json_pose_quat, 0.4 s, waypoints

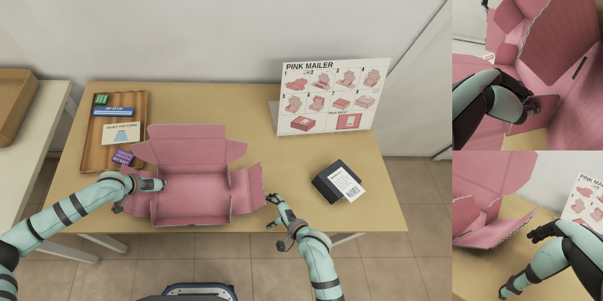R 418 -262 57, 22 46 -86, 97 0 25, 81, tips 13 -9 104, 18 87 105, 3 88 105. L 519 120 53, 47 2 -88, -4 100 0, 0, tips 15 -34 103, 18 -44 104, 5 -43 105. Base. Camera 178 -86 897, 49 -4 -87, -1 -100 4
{"right": {"position": [0.418, -0.262, 0.057], "rotation": [0.079, -0.658, -0.704, -0.254], "gripper": 0.081, "thumb": [0.013, -0.009, 0.104], "index": [0.018, 0.087, 0.105], "middle": [0.003, 0.088, 0.105]}, "left": {"position": [0.519, 0.120, 0.053], "rotation": [0.243, -0.019, 0.970, 0.006], "gripper": 0.000, "thumb": [0.015, -0.034, 0.103], "index": [0.018, -0.044, 0.104], "middle": [0.005, -0.043, 0.105]}, "base": [0.000, 0.000, 0.000]}

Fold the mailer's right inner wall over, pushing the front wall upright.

{"right": {"position": [0.416, -0.247, 0.061], "rotation": [0.038, -0.653, -0.699, -0.289], "thumb": [0.013, -0.012, 0.103], "index": [0.018, 0.090, 0.104], "middle": [0.003, 0.091, 0.105]}, "left": {"position": [0.519, 0.121, 0.051], "rotation": [0.242, -0.019, 0.970, 0.006], "thumb": [0.019, -0.059, 0.090], "index": [0.016, -0.030, 0.097], "middle": [0.004, -0.031, 0.098]}}
